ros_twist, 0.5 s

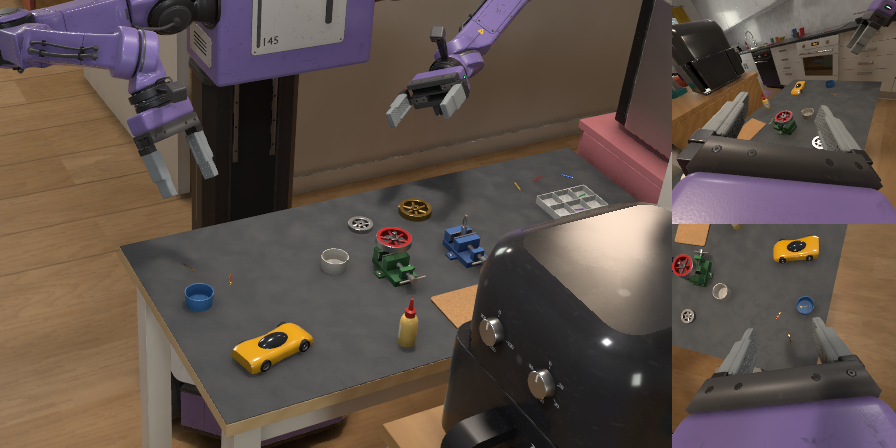R 501 -371 170, 54 21 -82, 37 -93 0, 76. L 488 53 201, 63 -78 -7, -72 -54 -43, 94. Camera 1895 -910 1092, -72 42 -55, 46 88 7

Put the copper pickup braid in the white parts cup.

right_twist: {linear: {x: 0.077, y: 0.047, z: -0.090}, angular: {x: -0.07, y: 0.25, z: -0.64}}
right_gripper: {position: 0.036}
left_twist: {linear: {x: 0.000, y: -0.001, z: 0.000}, angular: {x: 0.00, y: 0.00, z: 0.00}}
left_gripper: {position: 0.094}
